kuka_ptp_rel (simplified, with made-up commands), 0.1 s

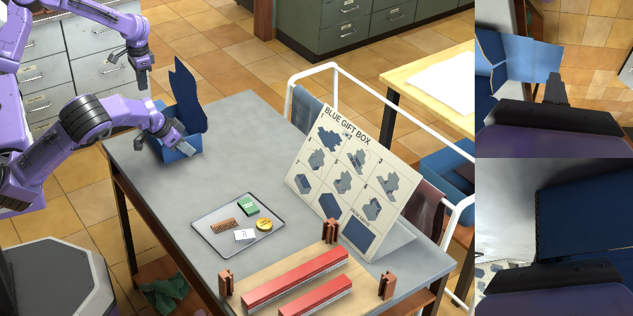R joints 139 18 41 112 -82 -47 97, 553 -78 25, 58 6 -81, -10 99 0, 12. L joints 148 35 34 101 -22 -86 66, 495 225 83, 1 0 -100, -9 100 0, 0. Torso joints 456. Base. Camera 204 -1449 1140, 27 73 -63, 93 -35 -1

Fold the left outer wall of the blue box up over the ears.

R: PTP_REL {A1 0.02, A2 0.01, A3 0.01, A4 0.04, A5 -0.03, A6 -0.03, A7 0.05}
R: GRIP(2.2)
L: PTP_REL {A1 -0.51, A2 0.54, A3 -0.91, A4 0.75, A5 -1.57, A6 1.68, A7 -0.60}
